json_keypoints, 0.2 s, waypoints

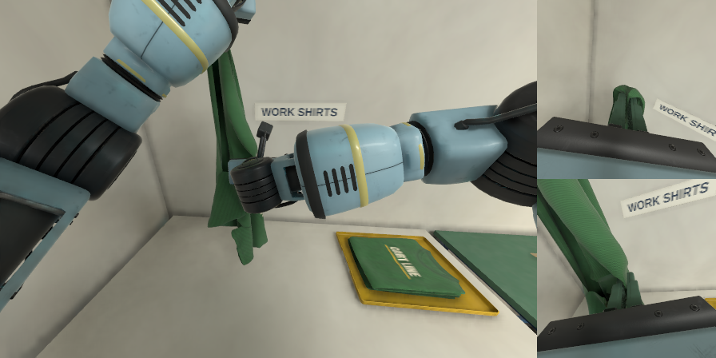R 561 65 519, 98 15 -16, 15 -99 1, 4. L 603 154 830, 88 47 -8, 47 -88 0, 6. Base. Head 3 24. Camera 106 5 675, 91 5 -41, 5 -100 0
{"right": {"points": [443.7, 47.5, 539.1, 559.0, 77.0, 519.4, 562.6, 52.9, 519.6]}, "left": {"points": [497.2, 98.3, 839.9, 609.1, 142.8, 830.5, 596.8, 165.9, 830.5]}, "base": [0.0, 0.0, 0.000], "head": [0.052, 0.420]}

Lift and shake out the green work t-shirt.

{"right": {"points": [441.1, 19.3, 554.9, 557.1, 44.5, 534.3, 559.7, 24.7, 534.5]}, "left": {"points": [489.8, 118.6, 836.9, 605.3, 152.6, 827.5, 594.6, 177.7, 827.5]}}
